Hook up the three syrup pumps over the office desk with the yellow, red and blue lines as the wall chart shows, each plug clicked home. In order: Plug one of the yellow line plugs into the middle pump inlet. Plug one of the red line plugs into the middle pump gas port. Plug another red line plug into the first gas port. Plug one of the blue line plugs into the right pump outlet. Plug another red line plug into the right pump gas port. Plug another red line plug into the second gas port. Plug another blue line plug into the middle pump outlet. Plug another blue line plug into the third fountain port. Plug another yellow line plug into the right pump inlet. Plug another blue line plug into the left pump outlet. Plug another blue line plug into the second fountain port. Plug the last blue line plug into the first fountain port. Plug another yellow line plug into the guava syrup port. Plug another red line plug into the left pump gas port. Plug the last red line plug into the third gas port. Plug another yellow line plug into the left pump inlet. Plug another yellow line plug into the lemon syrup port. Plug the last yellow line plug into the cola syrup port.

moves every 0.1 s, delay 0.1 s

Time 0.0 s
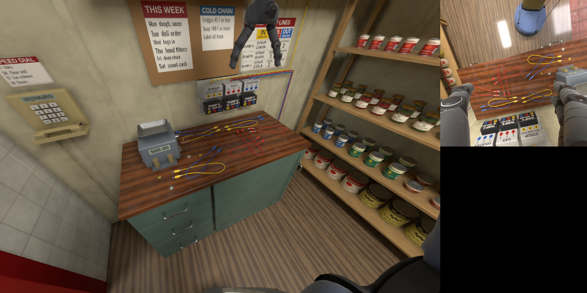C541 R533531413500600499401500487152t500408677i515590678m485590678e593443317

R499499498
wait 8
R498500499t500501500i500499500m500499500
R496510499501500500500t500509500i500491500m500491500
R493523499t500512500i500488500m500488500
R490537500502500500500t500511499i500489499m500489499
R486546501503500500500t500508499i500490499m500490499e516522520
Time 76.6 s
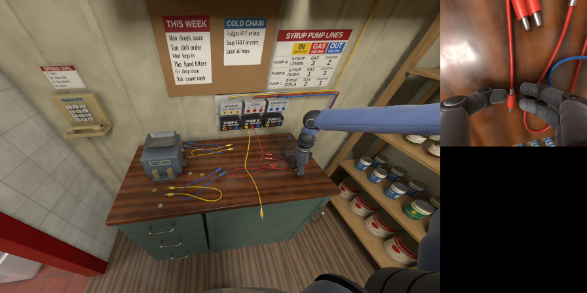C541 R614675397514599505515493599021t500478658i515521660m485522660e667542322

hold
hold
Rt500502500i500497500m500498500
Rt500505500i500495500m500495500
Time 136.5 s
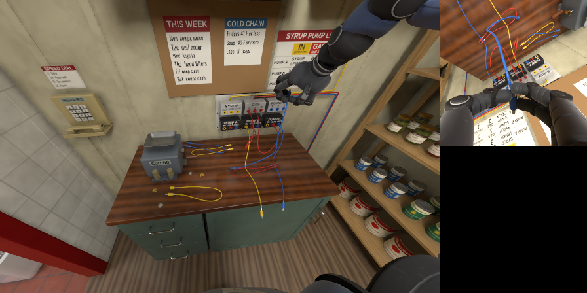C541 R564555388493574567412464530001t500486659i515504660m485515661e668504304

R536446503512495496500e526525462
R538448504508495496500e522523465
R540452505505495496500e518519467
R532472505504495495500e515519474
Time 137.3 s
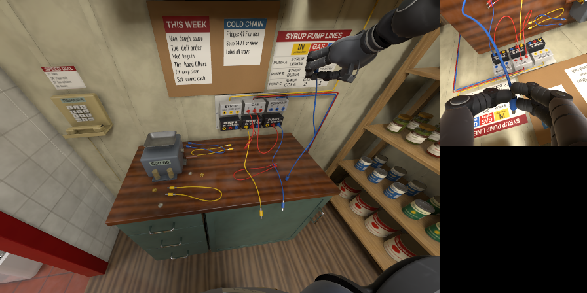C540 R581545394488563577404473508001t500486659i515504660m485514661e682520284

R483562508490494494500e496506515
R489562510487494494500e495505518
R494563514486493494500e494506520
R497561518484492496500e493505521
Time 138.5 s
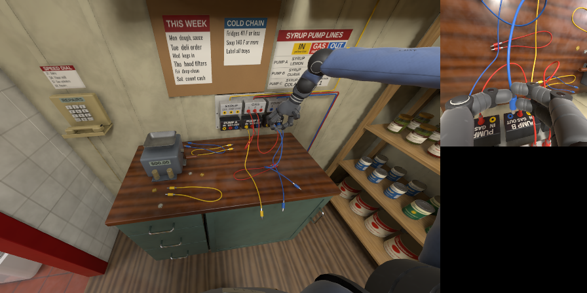C541 R574622427472596509404474488001t500486659i515504660m485514661e657520328

R488542544501499507500e478523532
R486539543501500507500t500520487i500485490m500482490e476524532
R485532541501501506500
R486522535501501504500
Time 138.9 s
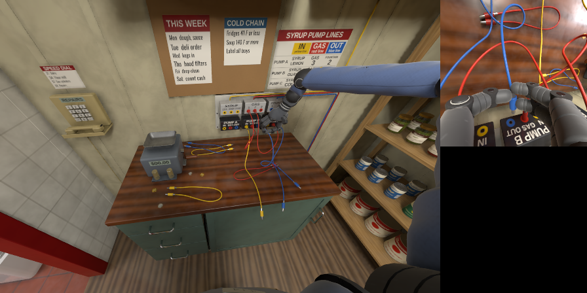C541 R568639446463593507408464488001t500486659i515504660m485514661e646528342

R489510525
R494502515
R497497506502501500500t500519487
R499497500t500517488i500486491m500484491
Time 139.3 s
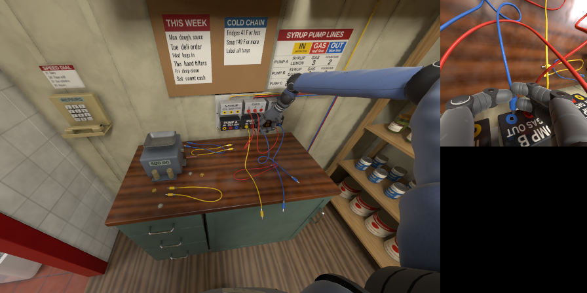C541 R566643454461592508408463488001t500486659i515504660m485514661e641531347

Rt500515491i500489493m500486493
hold
hold
hold
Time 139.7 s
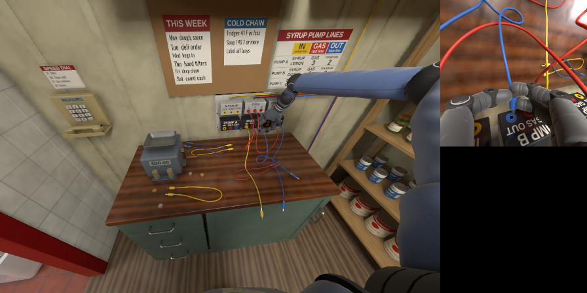C541 R566643454461592509408463488001t500486660i515504660m485514661e641531347

hold
hold
hold
hold
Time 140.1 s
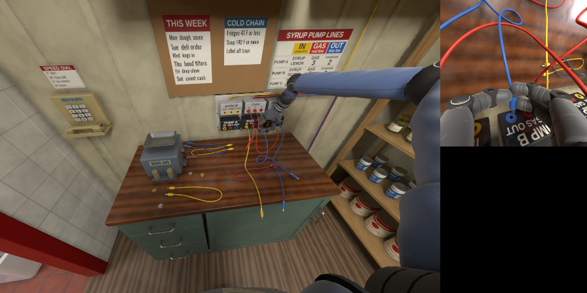C541 R566643454461592509408463488001t500486660i515504661m485514661e641531347

hold
hold
hold
R498499501499502500500
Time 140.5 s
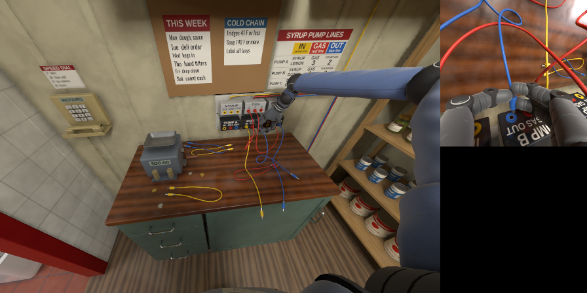C541 R566643454461592509408463488001t500486660i515504661m485514661e641531347

R498499502499504500500
R498499503499505500500
R498498503499505500500
R497498503499504499500
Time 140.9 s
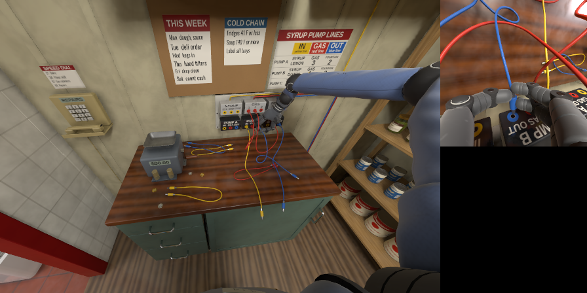C541 R565643456462592510408462495001t500486660i515504661m485514661e640532348

R497498503499503499500
R498498503499502500500
R498498504
R499498504
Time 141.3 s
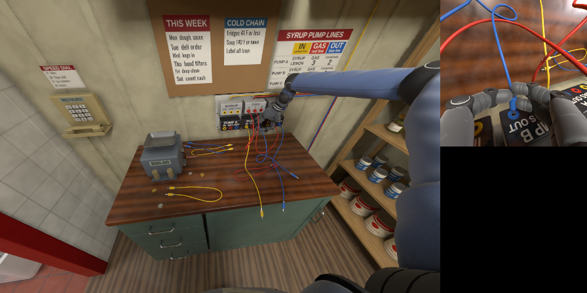C541 R565643457463592510407463498001t500486660i515504661m485514661e639532349

R499497504
R498498503
R498498504t500516489i500487491m500485491
R498498505t500518488i500485490m500483491
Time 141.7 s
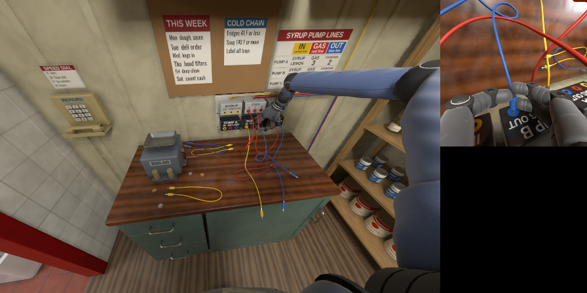C541 R564643460463592510407463498001t500486660i515504661m485514661e636532351

R498498505t500520486i500484489m500482489
R498497505
R498498507
R498498508
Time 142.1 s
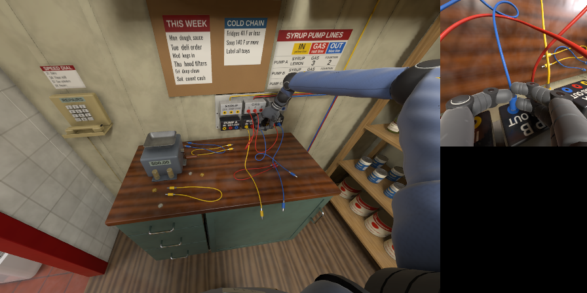C541 R564643462463592509407463498001t500486659i515504661m485514661e635533353

R498498507
R498498504
R499498503
R499498502
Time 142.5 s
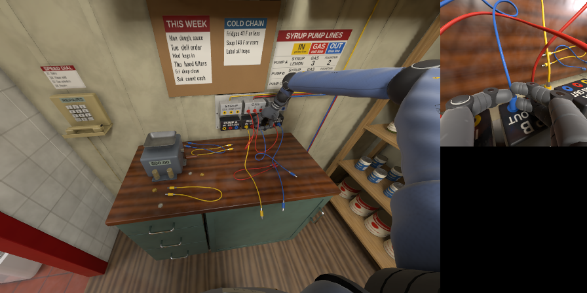C541 R564643463463592509407463498001t500486659i515504661m485514661e634533353

hold
hold
hold
R499498499
hold
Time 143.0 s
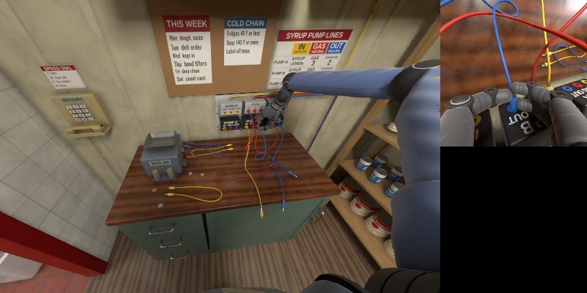C541 R564643462463592510407463498001t500486659i515504661m485514661e634533353

hold
hold
R499498498
hold
hold
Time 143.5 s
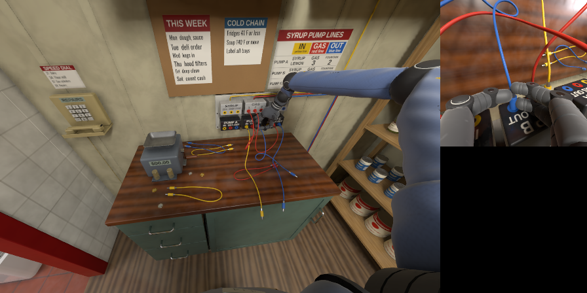C541 R564643462463592510407463498001t500486659i515504661m485514661e635533352

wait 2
Rt500515490i500490492m500486492
Rt500504496i500503497m500496496
Rt500493500i500513499m500505498
Rt500491501i500514499m500507499
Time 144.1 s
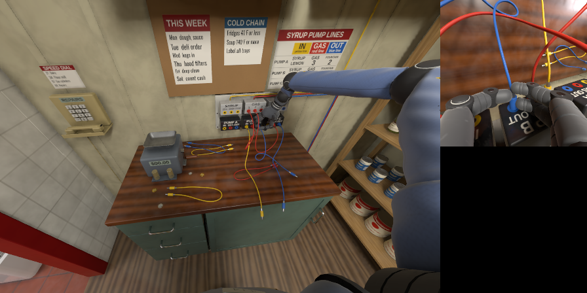C541 R564643461463592510407463498003t500486659i515507660m485515661e635533352

Rt500490501i500515500m500507500
Rt500495500i500508501m500504501
R499498499t500499499i500503500m500501500
Rt500501499
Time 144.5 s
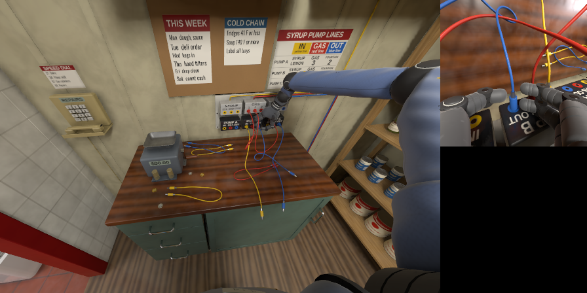C541 R564643461463592510407463498023t500476659i515522660m485521660e635533352

R502490496i500499500
R506480491t500501500
R509476482500497500500
R509479473500493499500
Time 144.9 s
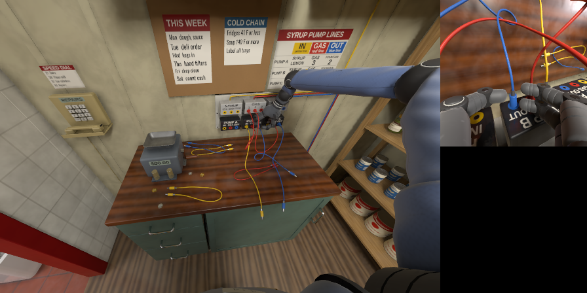C541 R566638459463592510407463498021t500477658i515521660m485521660e639530348

R509482469500484498500
R509482470500474498500e497480497
R510480470501467497500e489472501
R512478468501463496500
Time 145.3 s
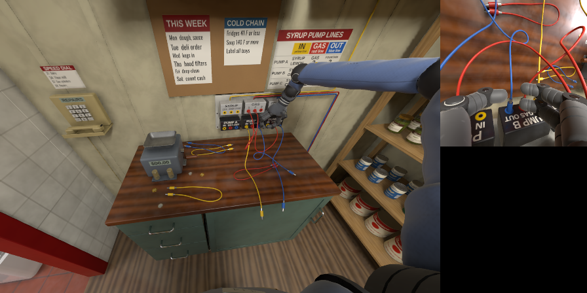C541 R570632448463593502410464477021t500478659i515521660m485521660e642524345

R515476466501461496500
R515475467501461497500
R515474467501461497500e479463501
R516475466502461497500e484470499
